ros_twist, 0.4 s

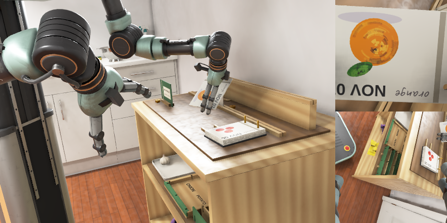R 298 -99 210, -11 71 -70, 35 69 64, 126, tips 0 -75 146, 12 74 147, -12 74 147. L 355 480 117, -22 57 -79, 27 81 52, 126, tips 0 88 137, 12 -88 137, -12 -89 137. Base. Camera 613 -610 390, -37 89 -28, 93 36 -10

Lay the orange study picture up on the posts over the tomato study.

right_twist: {linear: {x: 0.002, y: -0.002, z: -0.001}, angular: {x: 0.00, y: 0.00, z: 0.00}}
right_gripper: {position: 0.126}
right_thumb: {thumb_x: 0.000, thumb_y: 0.000, thumb_z: 0.000}
right_index: {index_x: 0.000, index_y: 0.000, index_z: 0.000}
right_middle: {middle_x: 0.000, middle_y: 0.000, middle_z: 0.000}
left_twist: {linear: {x: 0.120, y: -0.182, z: -0.041}, angular: {x: -0.55, y: 0.28, z: -0.53}}
left_gripper: {position: 0.126}
left_thumb: {thumb_x: 0.000, thumb_y: 0.000, thumb_z: 0.000}
left_index: {index_x: 0.000, index_y: 0.000, index_z: 0.000}
left_middle: {middle_x: 0.000, middle_y: 0.000, middle_z: 0.000}
cmd_vel: {linear: {x: 0.000, y: 0.000}, angular: {z: 0.000}}
